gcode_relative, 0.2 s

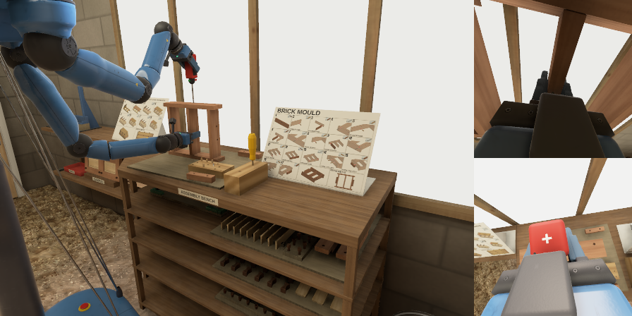R 723 132 433, 70 19 -69, 24 -97 -2, 46. L 713 132 124, 97 25 0, -25 97 0, 22. Base. Camera -122 -1107 455, 63 71 -30, 74 -67 -3

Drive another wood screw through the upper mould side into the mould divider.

T1 G91 G1 X-0.1 Y-0.2 Z-3.3 A0.0 B0.0 C0.0 S36.5
T2 G91 G1 X0.0 Y0.0 Z0.0 A0.0 B0.0 C0.0 S0.0
